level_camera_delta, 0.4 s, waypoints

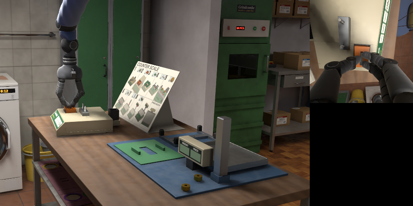R -372 393 1765, -1 100 0, -94 -1 -35, 2, tips 0 -13 176, 15 12 177, -15 12 177. Base. Camera 493, 1 21 98, 100 -3 0

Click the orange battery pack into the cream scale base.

R500511500500500500498t500521490i500482492m500482492 B500500500
